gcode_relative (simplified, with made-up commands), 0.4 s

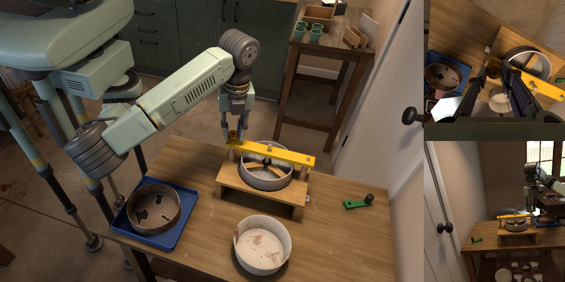R 592 -25 1003, 0 0 -100, 91 41 0, 28. Base. Camera 730 -580 1541, -24 66 -71, 94 33 -1

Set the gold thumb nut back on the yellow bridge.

G91 G1 X-0.7 Y-0.6 Z-8.9 A0.0 B0.0 C0.0 S19.8
